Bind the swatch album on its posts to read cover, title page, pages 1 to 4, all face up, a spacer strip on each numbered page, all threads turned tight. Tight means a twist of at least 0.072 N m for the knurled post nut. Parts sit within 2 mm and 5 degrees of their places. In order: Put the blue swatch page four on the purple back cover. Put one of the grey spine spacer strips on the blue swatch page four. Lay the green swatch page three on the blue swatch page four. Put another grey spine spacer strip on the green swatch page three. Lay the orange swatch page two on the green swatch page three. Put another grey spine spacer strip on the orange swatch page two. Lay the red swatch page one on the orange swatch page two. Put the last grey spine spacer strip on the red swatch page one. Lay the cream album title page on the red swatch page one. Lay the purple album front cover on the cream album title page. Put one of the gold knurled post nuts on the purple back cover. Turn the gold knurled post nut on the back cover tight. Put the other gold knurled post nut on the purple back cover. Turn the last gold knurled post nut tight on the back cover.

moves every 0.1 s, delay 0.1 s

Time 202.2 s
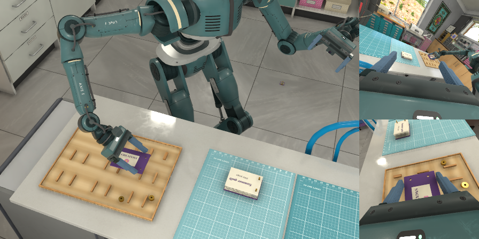C547 R473764450575561476470499405083e413681517 L623708519435507424427468560110e619753603

R555500492
R555500492
R554500492501501500500
R554500491
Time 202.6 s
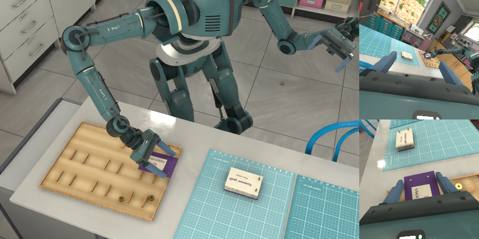C547 R496764446575561475470499405083e418685507 L623708519435507424427468560110e619753603

R554500491500501501500
R553500491
R551500491500501500500
R552500491
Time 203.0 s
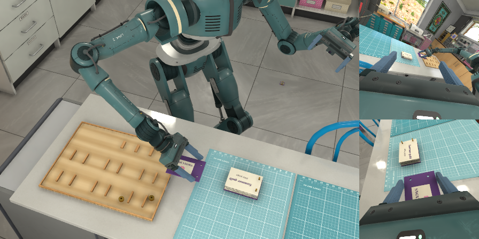C547 R520764443575561475469499405083e425694496 L623708519435507424427468560110e619753603

R554500491500502500500e532517473
R554502491
R552502491
R544504493
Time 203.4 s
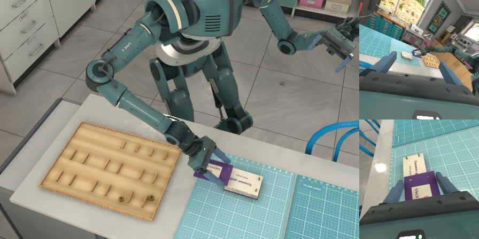C547 R543764440575561474468500405083e439702485 L623708519435507424427468560110e619753603

R535504494500501501500
R521504496
R511502498
hold
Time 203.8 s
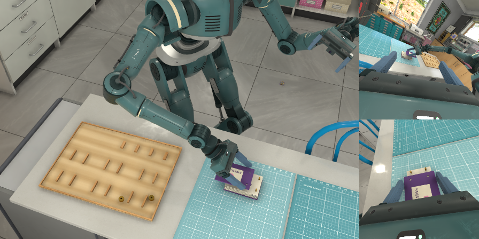C547 R558765438574562474467500405083e451708479 L623708519435507424427468560110e619753602

hold
hold
R500500500
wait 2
R504500498
R509501497
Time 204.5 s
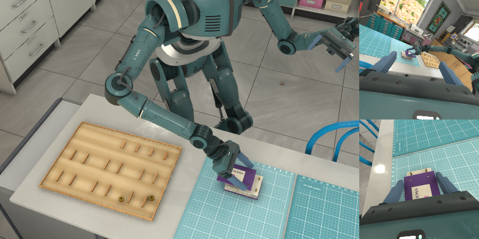C547 R559765437574561474467500405083e452708479 L623708519435507424427468560110e619753602

R514501496
R515501495500501501500
R511500496
R507500498
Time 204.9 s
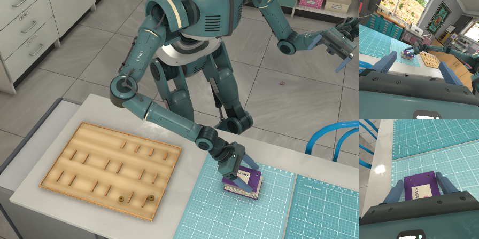C547 R564766436574562474467499406083e457710477 L623708519435507424427468560110e619753602

R502503499499500500500
R500505500
R499507500
R500506500
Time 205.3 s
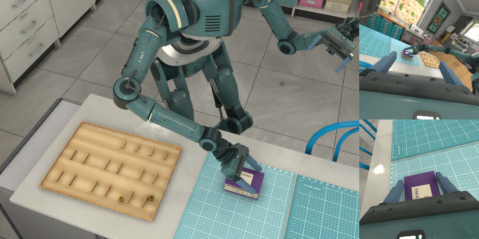C547 R566767435574562473467498406083e458711477 L623708519435507424427468560110e619753602

R500505500
R500504500
hold
hold
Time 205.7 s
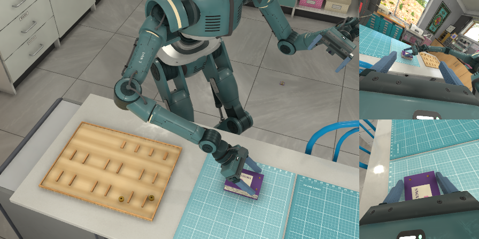C547 R566769435574562473467499406083e459711477 L623708519435507424427468560110e619753602

R500502501
R499501501
hold
R500500501
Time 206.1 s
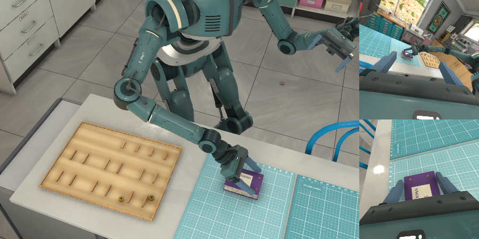C547 R566769435574562473467499406083e459712477 L623708519435507424427468560110e619753602

R500501500
hold
hold
R500500500
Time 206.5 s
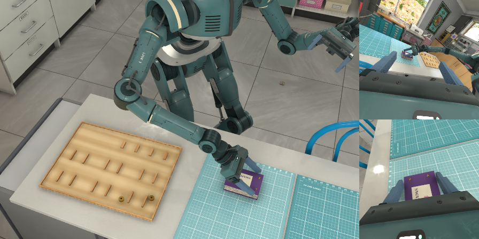C547 R566769435574562473467499406083e459712477 L623708519435507424427468560110e619753602

hold
hold
R500501500
R500502500500500500512
R500502500
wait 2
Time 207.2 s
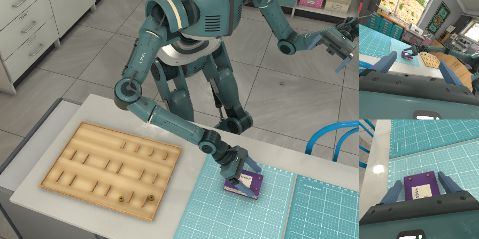C547 R566770435574562473467499406095e459712477 L623708519435507424427468560110e619753602

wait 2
R498494501
R495488501500500500460
R486481501501499502460
R476479501502497504460
